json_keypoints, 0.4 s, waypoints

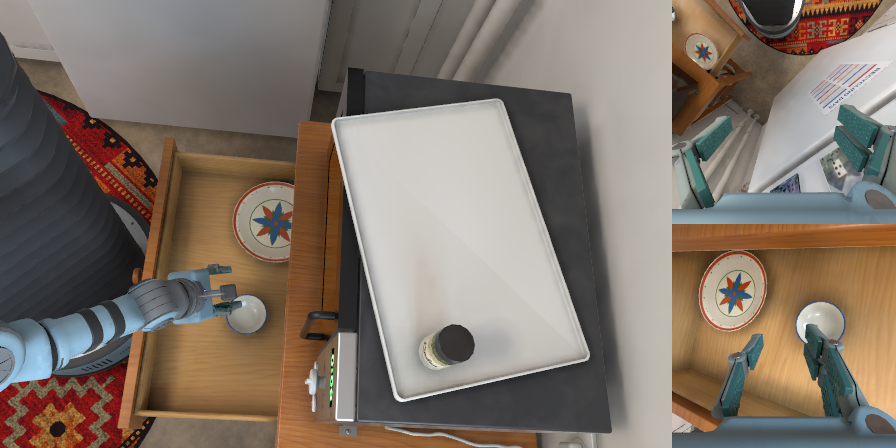R 240 -419 746, 51 -3 -86, -52 -80 -28, 53. L 538 85 1245, 0 0 -100, 0 100 0, 120. Camera 129 -647 1784, 32 17 -93, 73 -67 13
{"right": {"points": [179.6, -416.1, 850.0, 259.4, -389.8, 756.8, 221.1, -448.4, 736.1]}, "left": {"points": [538.0, 85.0, 1364.5, 537.7, 155.1, 1244.6, 537.8, 15.1, 1244.5]}}

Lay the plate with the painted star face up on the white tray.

{"right": {"points": [188.1, -407.2, 850.9, 265.8, -390.6, 758.6, 237.6, -416.0, 740.0]}, "left": {"points": [538.1, 85.0, 1364.5, 537.8, 155.1, 1244.6, 537.9, 15.1, 1244.5]}}
